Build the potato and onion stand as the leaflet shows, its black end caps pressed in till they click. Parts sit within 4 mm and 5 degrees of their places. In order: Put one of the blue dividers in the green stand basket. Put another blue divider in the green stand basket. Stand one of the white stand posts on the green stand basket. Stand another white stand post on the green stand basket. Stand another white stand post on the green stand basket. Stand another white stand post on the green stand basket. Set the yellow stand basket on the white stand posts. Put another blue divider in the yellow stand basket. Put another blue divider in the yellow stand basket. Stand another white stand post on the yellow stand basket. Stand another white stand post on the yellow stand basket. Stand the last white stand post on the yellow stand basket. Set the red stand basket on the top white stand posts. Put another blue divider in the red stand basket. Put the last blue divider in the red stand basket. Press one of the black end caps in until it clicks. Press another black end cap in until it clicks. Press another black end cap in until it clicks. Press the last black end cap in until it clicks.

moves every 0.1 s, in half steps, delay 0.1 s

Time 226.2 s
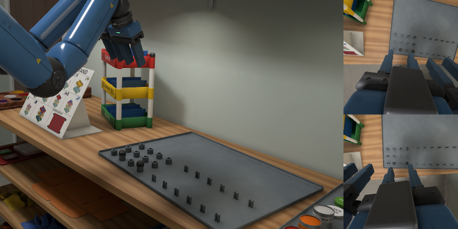C515 R476537538528590534575501434040e429537464 L460537560535590526560500420041e384535516

B488483499
B490487499
B493491500
hold
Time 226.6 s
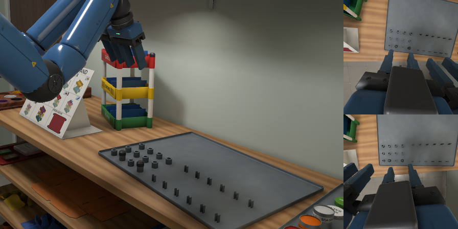C515 R478537529529590534575501434040e430537457 L462537551535590526560500420041e385535509

hold
hold
hold
hold
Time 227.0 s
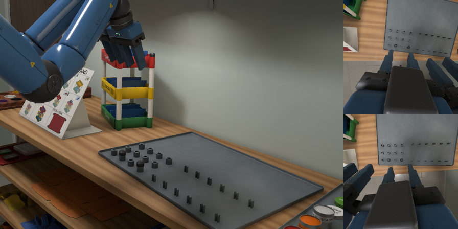C515 R477537529529590534575501434040e430537457 L461537551535590526560500420041e385535509

hold
R500502497 L500500497
R498518499 L498518499
R497540503 L497542503
